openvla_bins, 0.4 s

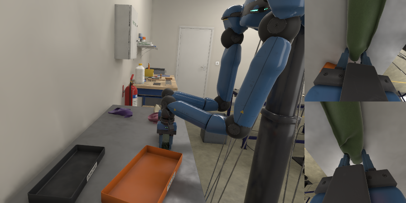R 79 177 1175, -5 97 25, -100 -7 7, 39. L 67 225 978, -6 97 24, 100 7 -6, 39. Base. Camera 469, 5 -97 -24

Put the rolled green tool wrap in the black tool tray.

128 127 128 128 128 128 80 128 128 128 128 128 128 78 128 128 128
